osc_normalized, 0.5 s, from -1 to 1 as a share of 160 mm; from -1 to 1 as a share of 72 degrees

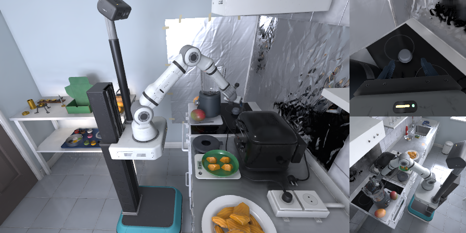R 670 355 98, 41 57 -71, 83 -56 2, 72. Base. Camera 331 -857 736, -9 85 -52, 100 7 -5

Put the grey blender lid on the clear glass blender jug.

[0.083, 0.120, -0.142, 0.006, 0.005, 0.015, -0.32, 0.000, 0.000, 0.000]
